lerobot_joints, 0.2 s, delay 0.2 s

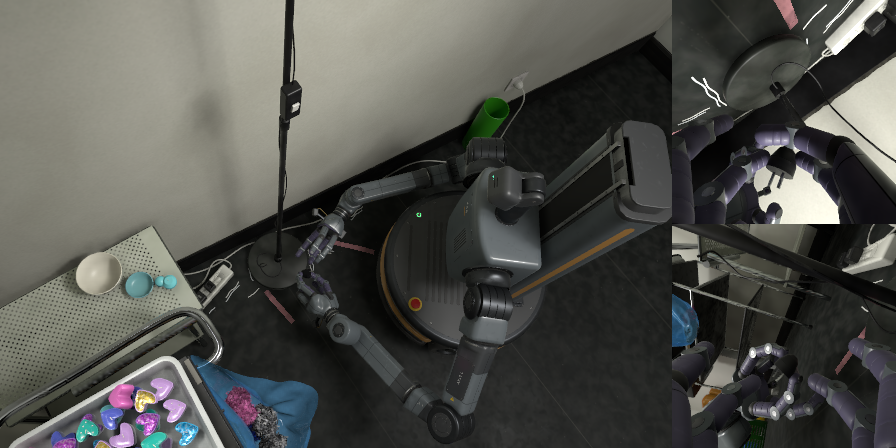R joints -12 23 -18 112 98 -37 80, 561 21 197, 49 87 -6, 26 -21 -94, 150, tips 22 -87 176, 22 82 176, -22 37 176, -22 -37 176. L joints 8 64 -55 110 -14 3 -73, 571 104 165, 57 -70 -43, 77 28 57, 30, tips 22 -17 148, 22 -66 176, -22 -25 177, -22 22 176. Torso joints 9. Camera 600 606 1992, -6 -37 -93, -99 -10 11
{"right_j1.pos": -11.8, "right_j2.pos": 23.4, "right_j3.pos": -17.7, "right_j4.pos": 112.0, "right_j5.pos": 98.3, "right_j6.pos": -37.3, "right_j7.pos": 79.8, "right_grip.pos": 99, "right_thumb_x.pos": 22.1, "right_thumb_y.pos": -87.2, "right_thumb_z.pos": 175.6, "right_index_x.pos": 22.1, "right_index_y.pos": 81.9, "right_index_z.pos": 175.6, "right_middle_x.pos": -22.1, "right_middle_y.pos": 37.5, "right_middle_z.pos": 176.2, "right_ring_x.pos": -22.1, "right_ring_y.pos": -37.5, "right_ring_z.pos": 176.2, "left_j1.pos": 7.7, "left_j2.pos": 63.8, "left_j3.pos": -55.3, "left_j4.pos": 110.5, "left_j5.pos": -14.2, "left_j6.pos": 3.5, "left_j7.pos": -72.5, "left_grip.pos": 20, "left_thumb_x.pos": 22.1, "left_thumb_y.pos": -17.1, "left_thumb_z.pos": 147.9, "left_index_x.pos": 22.1, "left_index_y.pos": -66.1, "left_index_z.pos": 175.9, "left_middle_x.pos": -22.1, "left_middle_y.pos": -24.6, "left_middle_z.pos": 176.6, "left_ring_x.pos": -22.1, "left_ring_y.pos": 22.1, "left_ring_z.pos": 176.2, "t1.pos": 9.5}

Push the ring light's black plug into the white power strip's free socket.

{"right_j1.pos": -10.8, "right_j2.pos": 23.1, "right_j3.pos": -18.7, "right_j4.pos": 111.4, "right_j5.pos": 97.5, "right_j6.pos": -37.1, "right_j7.pos": 80.6, "right_grip.pos": 99, "right_thumb_x.pos": 22.1, "right_thumb_y.pos": -87.2, "right_thumb_z.pos": 175.7, "right_index_x.pos": 22.1, "right_index_y.pos": 82.0, "right_index_z.pos": 175.5, "right_middle_x.pos": -22.1, "right_middle_y.pos": 37.7, "right_middle_z.pos": 176.4, "right_ring_x.pos": -22.1, "right_ring_y.pos": -37.7, "right_ring_z.pos": 176.4, "left_j1.pos": 7.6, "left_j2.pos": 63.8, "left_j3.pos": -55.1, "left_j4.pos": 110.5, "left_j5.pos": -14.2, "left_j6.pos": 3.5, "left_j7.pos": -72.5, "left_grip.pos": 20, "left_thumb_x.pos": 22.1, "left_thumb_y.pos": -17.7, "left_thumb_z.pos": 147.2, "left_index_x.pos": 22.1, "left_index_y.pos": -66.4, "left_index_z.pos": 175.9, "left_middle_x.pos": -22.1, "left_middle_y.pos": -12.9, "left_middle_z.pos": 173.3, "left_ring_x.pos": -22.1, "left_ring_y.pos": 10.2, "left_ring_z.pos": 172.0, "t1.pos": 9.5}
